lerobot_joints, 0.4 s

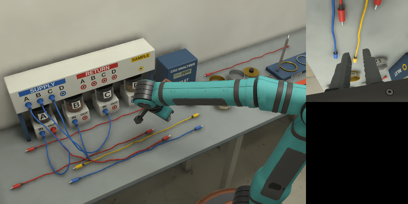R joints -48 -13 121 -28 84 116, 411 231 111, 24 -44 -87, 89 46 1, 20. Camera -466 633 1056, 69 -27 -67, -36 -93 1
{"j1.pos": -48.0, "j2.pos": -13.4, "j3.pos": 121.1, "j4.pos": -28.3, "j5.pos": 84.1, "j6.pos": 116.4, "grip.pos": 19}

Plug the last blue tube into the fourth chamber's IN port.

{"j1.pos": -38.5, "j2.pos": -17.8, "j3.pos": 128.0, "j4.pos": -26.3, "j5.pos": 85.6, "j6.pos": 124.4, "grip.pos": 19}
